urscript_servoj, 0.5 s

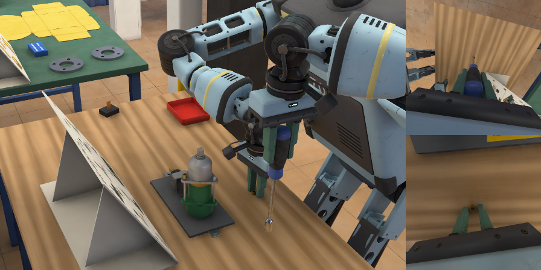R joints 100 13 -109 122 69 -78 104, 282 -12 12, 0 0 -100, 16 -99 0, 23. L joints 153 52 -113 108 117 -93 141, 437 273 334, 1 0 -100, 100 -1 1, 29. Torso joints 451. Base. Camera 924 925 849, -39 -76 -51, -89 45 2
servoj([1.7452, 0.2230, -1.8990, 2.1215, 1.2049, -1.3657, 1.8081]) # right
rq_move(202) # right
servoj([2.6779, 0.9084, -1.9751, 1.8892, 2.0396, -1.6192, 2.4594]) # left
rq_move(188) # left
set_torso([0.451])
set_base([0.000, 0.000, 0.0000])

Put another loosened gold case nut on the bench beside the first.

servoj([1.8532, 0.2521, -1.8346, 2.1404, 1.3389, -1.3790, 1.6383]) # right
servoj([2.6798, 0.9072, -1.9737, 1.8878, 2.0411, -1.6211, 2.4595]) # left
rq_move(255) # left
